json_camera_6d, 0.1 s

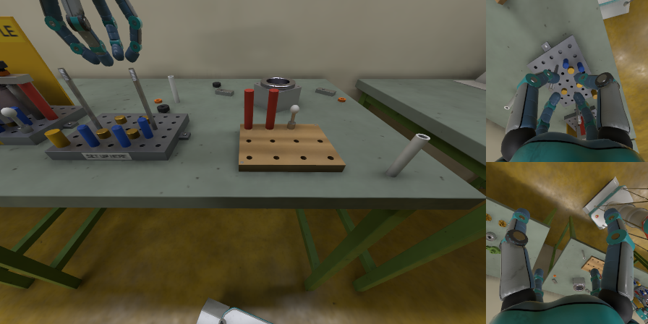R 491 -128 -106, 1 76 65, -95 -20 24, 126, tips 0 -73 123, 72 0 123, 0 72 123, -72 0 123. L -197 -162 243, 1 75 66, 24 64 -73, 35, tips 0 24 123, 24 0 123, 0 -24 123, -24 0 123. Base. Camera 1030, 0 -75 -66
{"right": {"position": [0.491, -0.128, -0.106], "rotation": [-0.309, 0.625, -0.717, -0.951, -0.195, 0.240], "gripper": 0.126, "thumb": [0.000, -0.073, 0.123], "index": [0.072, 0.000, 0.123], "middle": [0.000, 0.072, 0.123], "ring": [-0.072, 0.000, 0.123]}, "left": {"position": [-0.197, -0.162, 0.243], "rotation": [0.970, -0.166, 0.180, 0.245, 0.639, -0.729], "gripper": 0.035, "thumb": [0.000, 0.024, 0.123], "index": [0.024, 0.000, 0.123], "middle": [0.000, -0.024, 0.123], "ring": [-0.024, 0.000, 0.123]}, "base": [0.000, 0.000, 0.000]}

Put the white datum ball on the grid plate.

{"right": {"position": [0.491, -0.127, -0.106], "rotation": [-0.309, 0.625, -0.717, -0.951, -0.196, 0.240], "gripper": 0.126, "thumb": [0.000, -0.073, 0.123], "index": [0.072, 0.000, 0.123], "middle": [0.000, 0.072, 0.123], "ring": [-0.072, 0.000, 0.123]}, "left": {"position": [-0.147, -0.164, 0.252], "rotation": [0.944, -0.224, 0.241, 0.329, 0.621, -0.711], "gripper": 0.035, "thumb": [0.000, 0.024, 0.123], "index": [0.024, 0.000, 0.123], "middle": [0.000, -0.024, 0.123], "ring": [-0.024, 0.000, 0.123]}, "base": [0.000, 0.000, 0.000]}
